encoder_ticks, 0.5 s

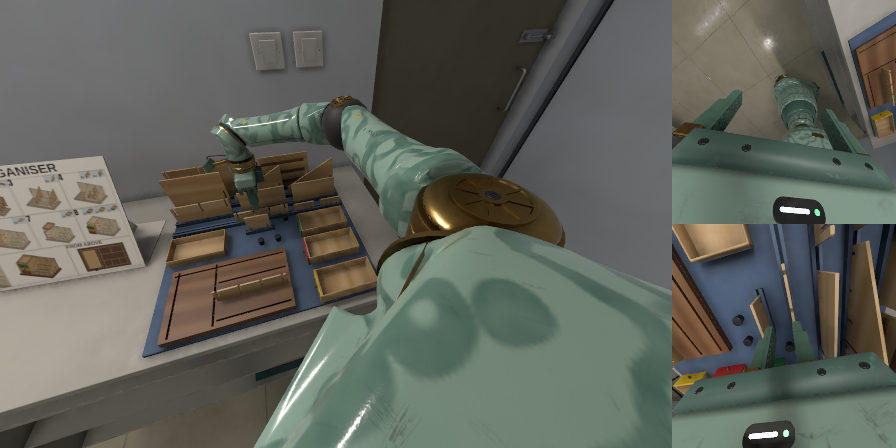R joints 95 48 -103 63 -111 91 -59, 574 -413 97, 0 1 -100, 72 -70 -1, 24. L joints 143 48 -110 112 160 -114 97, 402 219 361, 0 0 -100, 0 -100 0, 110. Torso joints 325. Base. Head -62 46. Camera 110 -71 542, 33 -61 -72, -88 -48 0
3134,2599,880,2766,783,3089,1380,24,3671,2591,793,3324,3866,756,3154,110,325,0,0,2048,1347,2569

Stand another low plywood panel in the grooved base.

3104,2577,886,2697,796,3061,1345,24,3670,2591,793,3324,3867,755,3154,110,325,0,0,2048,1347,2569
